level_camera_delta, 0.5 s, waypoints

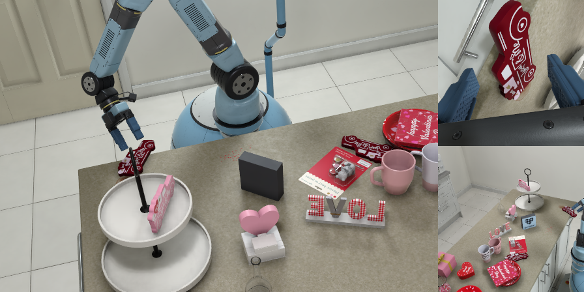R -416 1281 1553, 43 69 -59, 70 -66 -27, 84. Camera 1321, -6 65 76, 100 10 0

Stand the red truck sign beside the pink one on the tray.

R506522528475502437500
